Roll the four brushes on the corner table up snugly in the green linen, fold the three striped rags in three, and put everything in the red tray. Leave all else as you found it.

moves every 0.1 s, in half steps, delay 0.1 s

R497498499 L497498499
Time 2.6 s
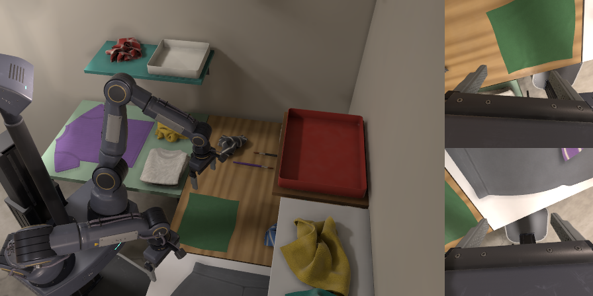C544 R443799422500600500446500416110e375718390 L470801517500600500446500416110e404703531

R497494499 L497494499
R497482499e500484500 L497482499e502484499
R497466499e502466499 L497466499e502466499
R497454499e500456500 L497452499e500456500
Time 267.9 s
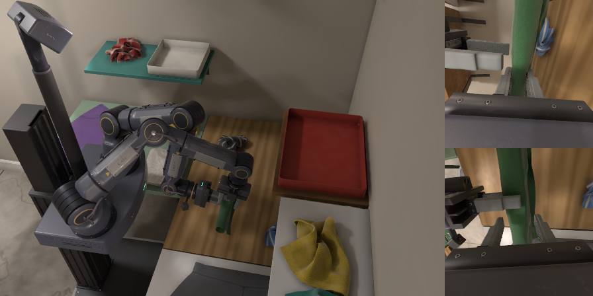C544 R493807490476597505595524480050e434720496 L495812497596521480479598504023e459726522

R495508499
R494508501
R494506501499500498496
R494506501
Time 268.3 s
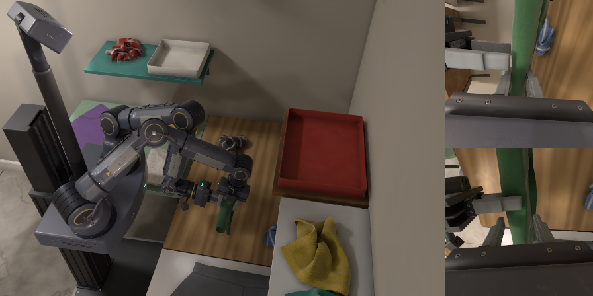C544 R492809490476597505595524479046e434721497 L495812497596521480479598504023e459726522

R494506501
R494508501
R493508500500500500496
R493508500
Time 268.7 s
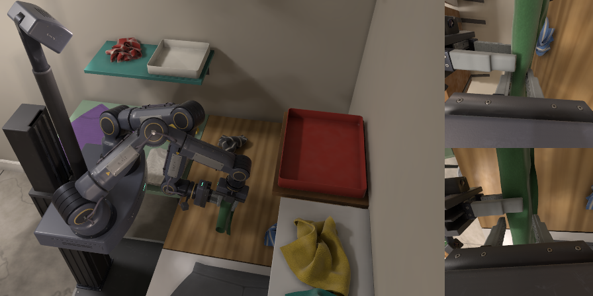C544 R491810490477597505595524479042e434721498 L495812497596521480479598504023e459726522

R496506500500500500497
R496506500
R495506499e504498495
R493506500
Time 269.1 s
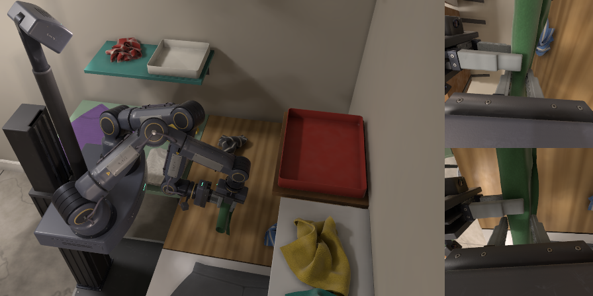C544 R490812490477597505595524479039e434722498 L495812497596521480479598504023e459726522

R494506501500500500497
R494506501
R494506501
hold
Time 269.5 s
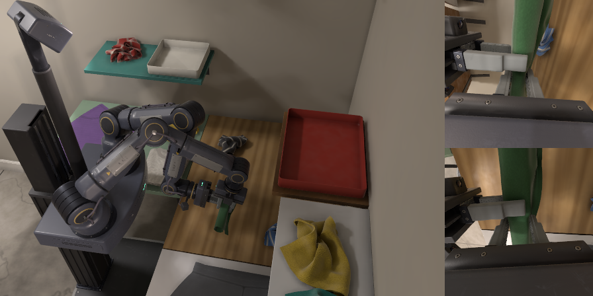C544 R490814490477597505595524479036e434721498 L495812497596521480479598504023e459726522

hold
hold
hold
R497498499500500500497
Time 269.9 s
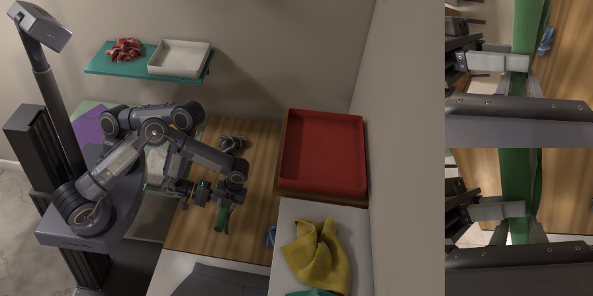C544 R489814490477597505595524479036e434721498 L495812497596521480479598505023e459726522

hold
hold
R497500499500500500497
hold
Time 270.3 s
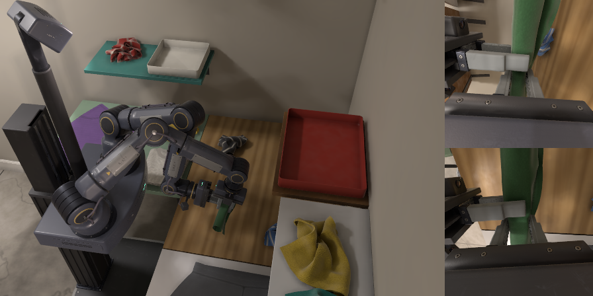C544 R489814490477597505595524479031e434721498 L495812497596521480479598505023e459726522

R497500499500500500497
hold
R496498500500500500497
hold
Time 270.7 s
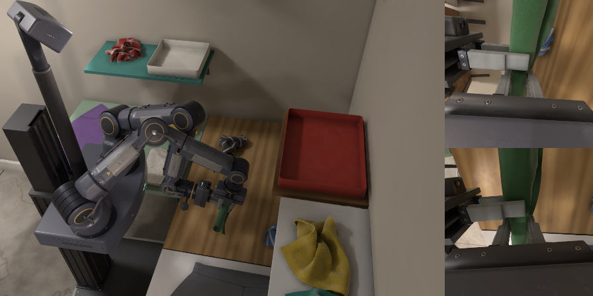C544 R490814490477597505595524479028e434722498 L495812497596521480479598505023e459726522

R496498500501498502497
hold
R497500499500500500497
hold
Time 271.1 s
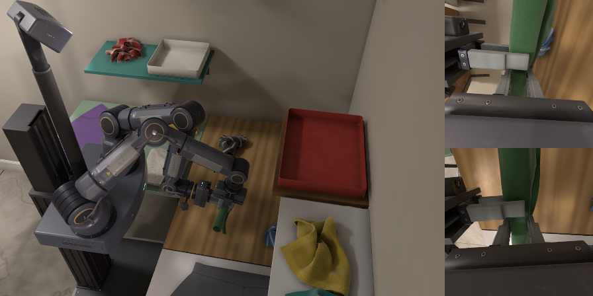C544 R489814490476597505595524480027e434722498 L495812497596521480479598505023e459726522

R496498500
hold
R494498501
hold
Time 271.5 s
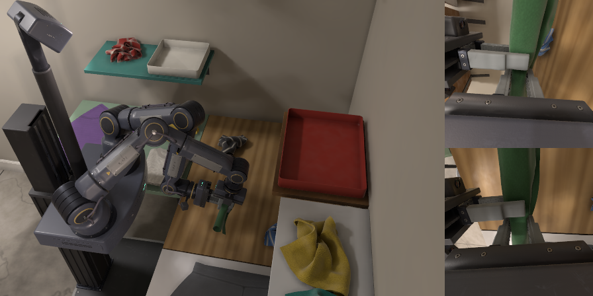C544 R489814490477597505595524479027e434721498 L495812497596521480479598505023e459726522

R493498500
hold
hold
R494498501501498502500
hold
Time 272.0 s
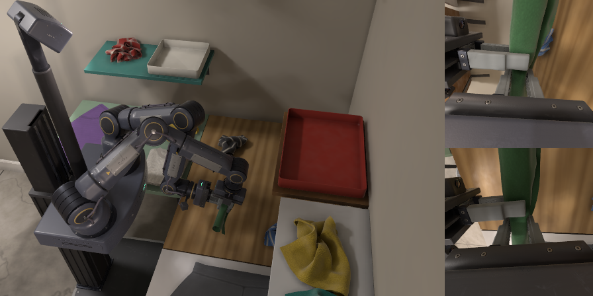C544 R489814490477597505595523479027e433721498 L494812497596521480479598505023e459726522

R492498502
hold
hold
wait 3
R496498500
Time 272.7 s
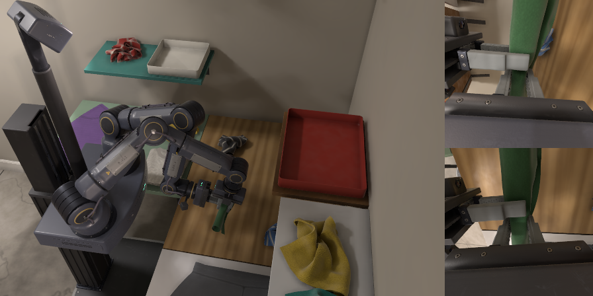C544 R489814490477597505595523479027e433721499 L494812497596521480479598505023e459726522

hold
R497500499
hold
R500500500
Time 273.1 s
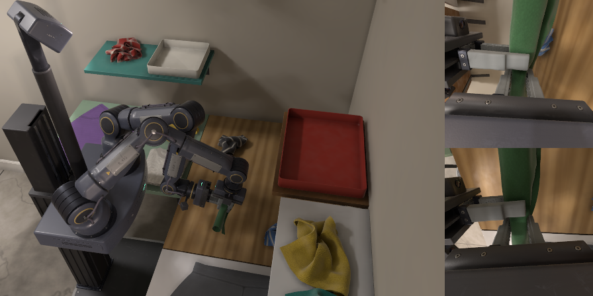C544 R489814490477597505595524479027e433721498 L494812497596521480479598505023e459726522

hold
hold
L500498500499500498500
hold
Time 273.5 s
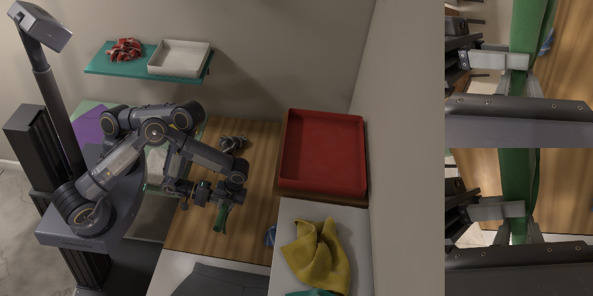C544 R489814490477597505595524480027e434722498 L495812497596521480479598505023e459726522

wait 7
L499498498500500500510
L499498498500500500504
hold
hold
